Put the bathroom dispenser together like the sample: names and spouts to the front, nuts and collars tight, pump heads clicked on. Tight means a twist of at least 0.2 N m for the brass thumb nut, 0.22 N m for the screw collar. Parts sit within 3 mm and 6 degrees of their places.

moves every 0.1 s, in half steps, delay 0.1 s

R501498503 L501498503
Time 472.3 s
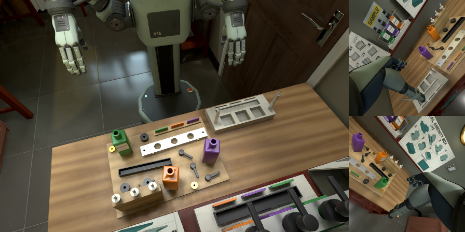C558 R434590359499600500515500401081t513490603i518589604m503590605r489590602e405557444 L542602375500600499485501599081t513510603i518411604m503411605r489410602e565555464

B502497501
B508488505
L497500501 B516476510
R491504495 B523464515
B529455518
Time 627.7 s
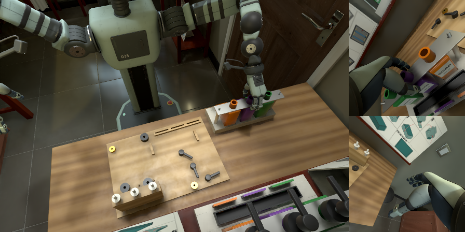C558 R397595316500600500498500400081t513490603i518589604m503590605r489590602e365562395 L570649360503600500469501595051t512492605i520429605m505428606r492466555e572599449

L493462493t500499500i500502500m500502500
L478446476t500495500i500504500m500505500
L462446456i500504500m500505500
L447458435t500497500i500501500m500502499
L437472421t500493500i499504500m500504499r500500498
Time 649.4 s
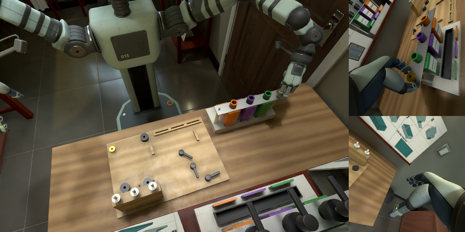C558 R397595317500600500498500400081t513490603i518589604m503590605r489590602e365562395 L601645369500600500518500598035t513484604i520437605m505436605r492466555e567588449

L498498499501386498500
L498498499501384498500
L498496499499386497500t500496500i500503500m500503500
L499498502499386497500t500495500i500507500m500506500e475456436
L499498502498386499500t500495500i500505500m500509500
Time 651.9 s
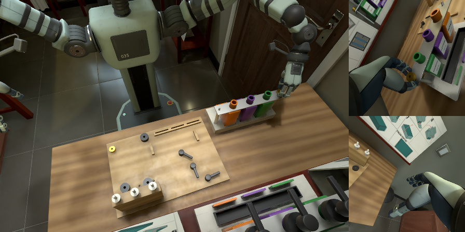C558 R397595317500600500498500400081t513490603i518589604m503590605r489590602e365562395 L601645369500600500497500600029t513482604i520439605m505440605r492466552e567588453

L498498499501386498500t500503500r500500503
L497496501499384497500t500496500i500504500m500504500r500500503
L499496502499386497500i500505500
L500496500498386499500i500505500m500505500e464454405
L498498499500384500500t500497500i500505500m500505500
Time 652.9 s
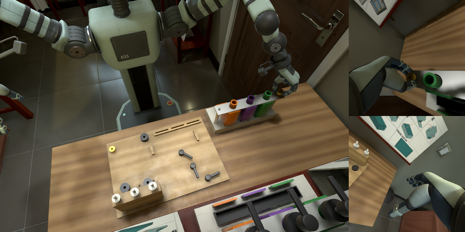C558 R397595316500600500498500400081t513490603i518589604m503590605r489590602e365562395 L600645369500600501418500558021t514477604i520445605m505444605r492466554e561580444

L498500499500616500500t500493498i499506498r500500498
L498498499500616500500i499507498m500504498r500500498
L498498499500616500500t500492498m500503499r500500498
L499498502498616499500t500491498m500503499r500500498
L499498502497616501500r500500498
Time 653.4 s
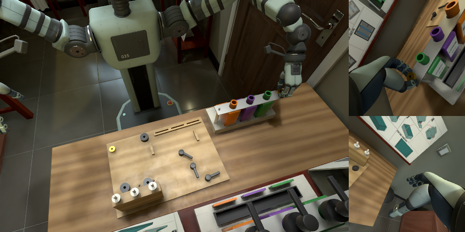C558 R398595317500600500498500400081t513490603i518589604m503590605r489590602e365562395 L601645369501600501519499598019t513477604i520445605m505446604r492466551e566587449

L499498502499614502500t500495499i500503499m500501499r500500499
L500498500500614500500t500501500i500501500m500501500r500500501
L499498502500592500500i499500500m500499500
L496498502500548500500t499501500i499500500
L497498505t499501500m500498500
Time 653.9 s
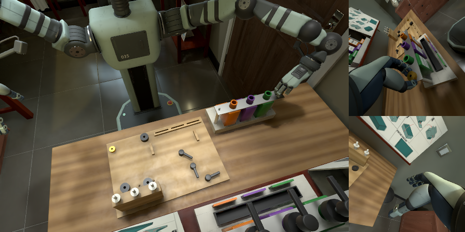C558 R398595316500600500498500400081t513490603i518589604m503590605r489590602e365562395 L601645368501600500585499553022t514478604i519443605m505445605r492466551e565594425

L497498505t499501500i500500499
Lt499505500i500496500m500495500
Li501494500m500493500r500500502
Lr500500503
Lt500503500r500500503
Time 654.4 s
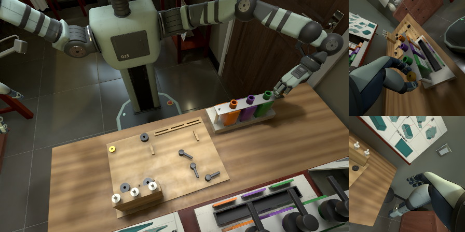C558 R398595316500600500498500400081t513490603i518589604m503590605r489590602e365562395 L601645369501600499585500553031t513482604i520438605m505438605r492466552e565595425

L497498501r500500502
Lr500500502
hold
L496498502
L496498502501492498500
L497498501500454500500
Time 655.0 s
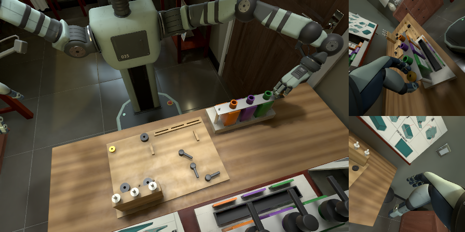C558 R398595316500600500498500400081t513490603i518589604m503590605r489590602e365562395 L601645369501600499585499553035t513484604i520437605m505436605r492466556e565594426

L496498502500412500500
L495496504500390500500
L495496504501386498500e510490609
L497498501499386497500
L499498502501386498500
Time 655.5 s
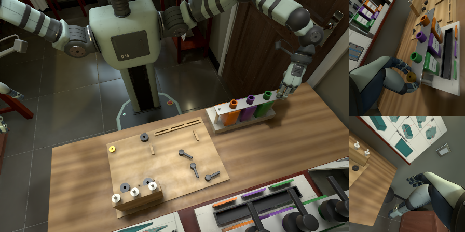C558 R397595317500600500498500400081t513490603i518589604m503590605r489590602e365562395 L600645369500600500518499598035t513484604i520437605m505436605r492466556e567588451

L500498500501386498500
L498498499499386497500t500499500i500501500m500501500
L497498501499386497500t500495500i500505500m500504500
L497496501498386499500t500492500i500508500m500508500
L500496500498384499500t500491500i500505500m500509500
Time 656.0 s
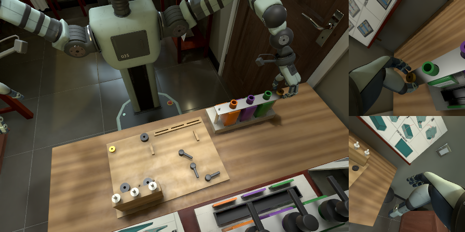C558 R398595317500600500498500400081t513490603i518589604m503590605r489590602e365562395 L601645369500600501425500566030t513482604i520439605m505439605r492466556e563581446

L498498499498398499500t500497500i500505500m500504500
L498500499500476500500t500502500i500502500
L499500502500560500500t500498499m500501499r500500499
L500498507499606502500t501493499i499502499m500503499r500500498
L500498507499616502500t501491498i499503499m500504499r500500497
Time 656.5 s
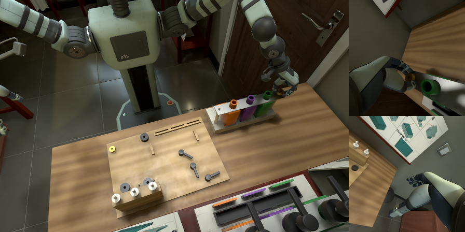C558 R397595316500600500498500400081t513490603i518589604m503590605r489590602e365562395 L600645368500600501413500549021t513478604i520445605m505444605r492466555e562580446

L499498502500616500500t500491498i499504499
L499498497498616499500t499493498i499506498m500504498r500500498
L499498497498616499500t499492498i499507498m500506498r500500498
L500498500500616500500m500505499r500500498
L500498500500616500500t499490497i500504499m500504499r500500498
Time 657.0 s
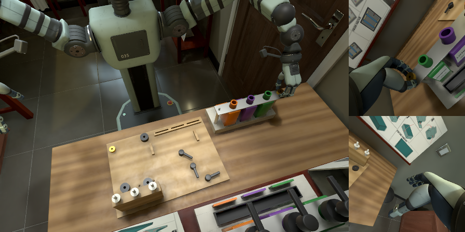C558 R398595317500600500498500400081t513490603i518589604m503590605r489590602e365562395 L601645369501600500498500600019t514477604i520446604m505446604r492466552e566587451

L500498500500616500500t499492498i500503499m500502499
L500496500500616500500t499497500i500501500m500501500r500500501
L500498500500600500500t499501500i499500500m500499500
L497498501500524500500i499500500
L496498502500440500500t499501500m500499500
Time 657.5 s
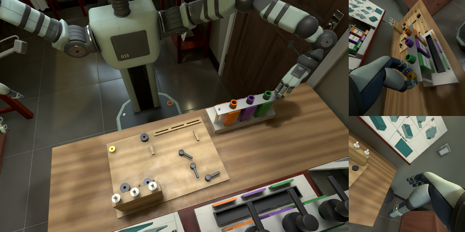C558 R398595316500600500498500400081t513490603i518589604m503590605r489590602e365562395 L601645369501600500577499564020t515478604i520444605m505446605r492466551e565591429

L496496507500394500500t499501500i500500499m500498500
L496496507500384500500t500503500i500498500m500496500e509490606
L497498501500384500500t500505500i500494500m500494500r500500501
L497498498501386498500t499504500i500494500m500494500r500500502
L498498499501386498500i500495500r500500503
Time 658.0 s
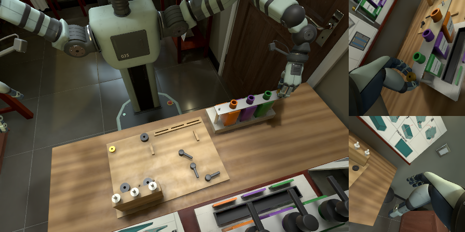C558 R397595317500600500498500400081t513490603i518589604m503590605r489590602e365562395 L601645369500600500497500600029t514483604i520441605m505440605r492466552e567588454

L498496499499386497500t499497500i500501500m501501500r500500503
L499496502499384497500t499494500i500506500m501504500
L499496502499384497500i500509500
L498498499498384499500t500495500i500503500m500504500
L498498496498400499500t500496500i500501500m500504500
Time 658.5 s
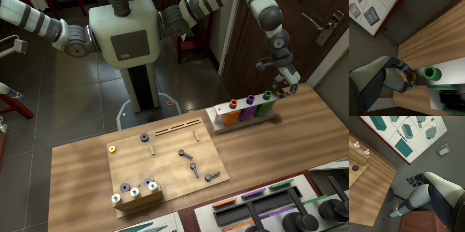C558 R397595317500600500498500400081t513490603i518589604m503590605r489590602e365561395 L601645369500600501413500549023t512479604i520444605m506442605r492466555e560578440

L498498499500478500500t500501500i500498500m500504500
L499498502500562500500t501498499i500500501m499500500
L500498507499606502500t501495498i500502499m500502499r500500499
L500500507499614502500t500489498i499505499m500503499r500500497
L499500502500614500500t499490498
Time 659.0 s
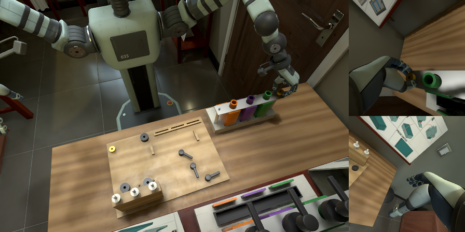C558 R397595317500600500498500400081t513490603i518589604m503590605r489590602e364562395 L600645369500600501419500558021t514478604i520444605m505443605r492466555e562579446

L499500497500616500500i499505499m500504498e522542529
L499500497500616500500r500500498
L500498500499616502500i500504499r500500498
L502498501498616499500t498490497i500502499r500500498
L503498499498616499500t498492498i500501500m500502500
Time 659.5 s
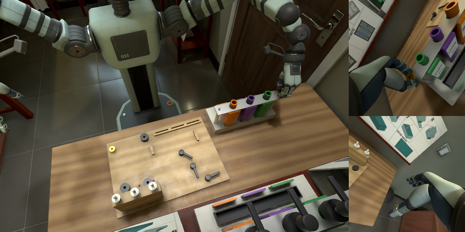C558 R397595317500600500498500400081t513490603i518589604m503590605r489590602e365562395 L600645369501600501519499598018t514476604i519446605m505445604r492466551e566587446

L501498498500614500500t499498500i500501500m500501500r500500501
L501498498500608500500t499501500i500501500m500500499
L498500499502572501500t499501500i499500499m500500499
Lt499501500m500499500
Lt499501500i499500500m500498501
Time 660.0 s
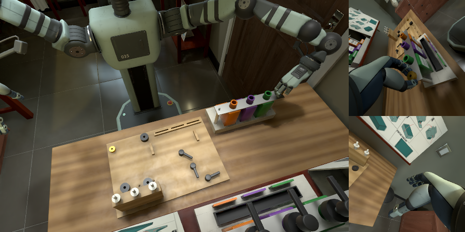C558 R398595316500600500498500400081t513490603i518589604m503590605r489590602e365562395 L601645368501600499584499554021t515478605i520444605m505445604r492466552e565594426

Lt499503500i500498501m500496501
Lt499507500i500494501m500494501r500500501
Lt499505500i501494500r500500502
Lr500500503
Lm500498500
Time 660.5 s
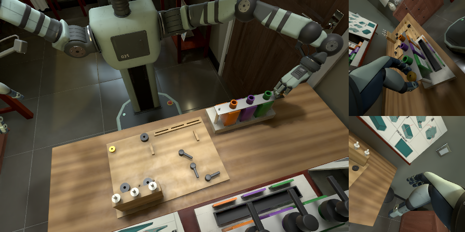C558 R398595316500600500498500400081t513490603i518589604m503590605r489590602e365562395 L601645369501600500585499553033t513484605i520438605m506438605r492466553e565595425

L496498502498490499500r500500502
L496498502498450499500
L498498503500410500500
L497496505500390500500
L495496504500386500500e509490606
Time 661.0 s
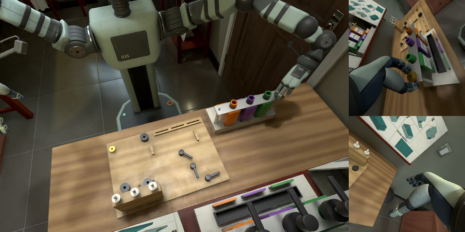C558 R398595316500600500498500400081t513490603i518589604m503590605r489590602e365562395 L601645369501600500554500584035t513484605i520437605m506437605r492466555e566587441

L497498501501386498500
L498498499501386498500
L498498499499384497500
L497496501499384497500t500497500i500502500m500502500
L499496502499384497500t500495500i500505500m500505500
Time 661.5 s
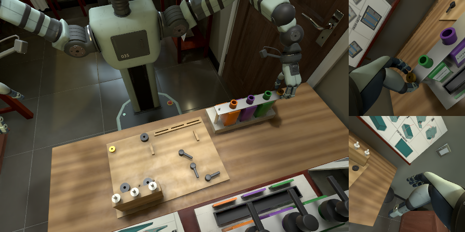C558 R398595317500600500498500400081t513490603i518589604m503590605r489590602e365562395 L601645369500600501455499590035t513484605i520437605m506437605r492466555e565585453

L500498500501386498500t500495500i500508500m500508500
L498498499500386500500t499495500i500504500m500505500
L497498498498406499500t499496500i500505500m500505500
L498498499498486499500t500496500e498502484
L501498503500568500500t501497499i500501500m500502499
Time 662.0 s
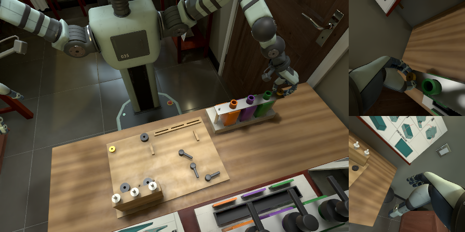C558 R397595316500600500498500400081t513490603i518589604m503590605r489590602e365561395 L600645368500600501402500521021t512478605i520445605m506444605r492466555e558577435

L500498507499608502500t501493498i499502499m500504498r500500498
L499498504499614502500t499494498i499501499m500502499
L499500502500614500500t498494498m500503499r500500497
L500498500498616499500t497493498i500503499m500504499
L500498500497618501500t497492498r500500498
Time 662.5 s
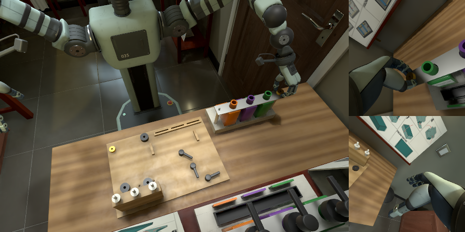C558 R398595317500600500498500400081t513490603i518589604m503590605r489590602e365561395 L600645369500600501450499586020t514477604i519445605m505444605r492466553e566585453

L502498501499616502500t498490498i500503500r500500498
L503498499500616500500r500500498
L503498499498616499500t498493498i500502500
L503498499498618499500t499498499i500501499m500501499r500500501
L500498500500596500500t499500500i500500499m500499500
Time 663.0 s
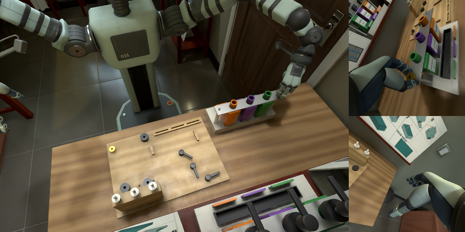C558 R397595317500600500498500400081t513490603i518589604m503590605r489590602e365561395 L601645369501600500549499587019t514478605i520446605m506445605r492466550e566587440

L497498501500516500500t500501500i500500499
L498498503500434500500t500501500m500498501
L496494507500392500500t500501500i500499500m500498500
L496496507500386500500t500503500i500497500m500496500e510496605
L496498502500386500500t500506500i500494501m500494500r500500501e511512586
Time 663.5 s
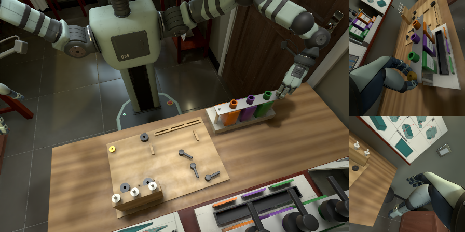C558 R397595317500600500498500400081t513490603i518589604m503590605r489590602e365562395 L601645369501600500535500594023t514480604i520444604m506443605r492466552e567587447

L498500499501386498500t499505500m500494500r500500503
L499498497501386498500t499503500i500496501
L498496499499386497500t499496500i500502500m500503500r500500503
L497496501499386497500t499494500i500505500
L497496501499384497500t500494500i500506500m500505500
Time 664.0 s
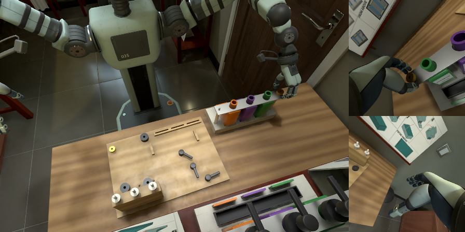C558 R398595316500600500498500400081t513490603i518589604m503590605r489590602e365561395 L601645369500600501447499585033t513484604i520439605m506438605r492466555e566586453

L498498499500386500500t500495500i500505500m500505500
L499498497498406499500t500496500i500504500m500505500
L498500499498486499500t500499500i499501500m499500500
L499498504500566500500t500495499i499503499m500502499r500500499
L501498510499608502500t501491497i499504498m500504498r500500497
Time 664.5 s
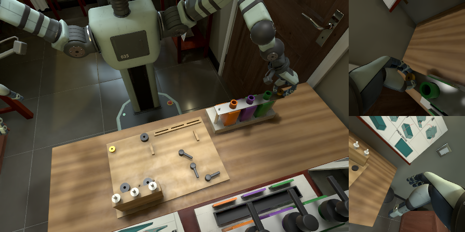C558 R397595316500600500498500400081t513490603i518589604m503590605r489590602e365561395 L600645368500600501403500526020t513477605i520446605m505444606r492466556e558577435

L500498507499616502500t500489497i500505499m500505498
L501498503500616500500t498491497
L502498501500616500500t497491498i499506499m500506499r500500498
L502498501498616499500r500500498
L503498502498616499500m500504499r500500498
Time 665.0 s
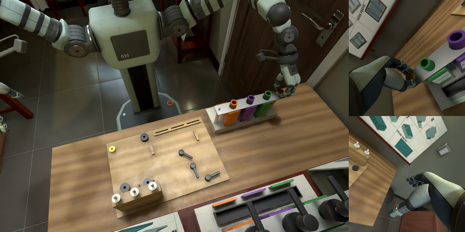C558 R397595317500600500498500400081t513490603i518589604m503590605r489590602e365562395 L600645369500600501479499598018t515476604i520447605m505445605r492466552e566587453

L504498501498616499500
L504498501500616500500t498492498i500503499m500502499r500500499
L504498501500616500500t499498500i500501500m500501500r500500501
L503498499500606500500t499501500i499500500m500499500r500500501
L501498498500568500500i499500500
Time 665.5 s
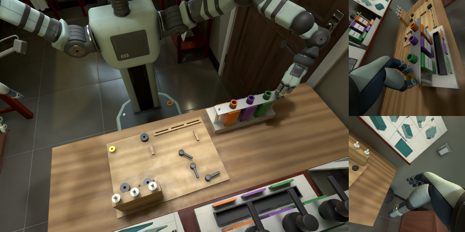C558 R397595316500600500498500400081t513490603i518589604m503590605r489590602e365562395 L601645369501600500573499569019t516477605i520446606m506445605r492466551e565591429

L499500502t498501500m500499500
Lt499501499i500500499m500498500
Lt500503500i500498499m500496500
L498498503t499507500i500492499m500493500r500500501
Lt499505500i500491500r500500503
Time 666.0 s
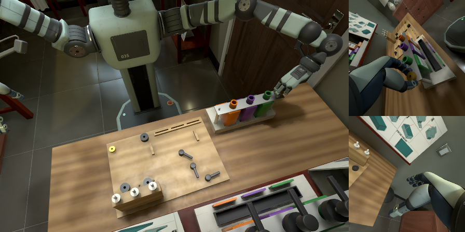C558 R397595317500600500498500400081t513490603i518589604m503590605r489590602e365562395 L601645369501600500585499553025t514480605i520443605m506442605r492466551e565594425

Li500494500
L497498501500490500500t499501500i500499500r500500503
L497496501500450500500
L498496503498408499500
L497496505498390499500
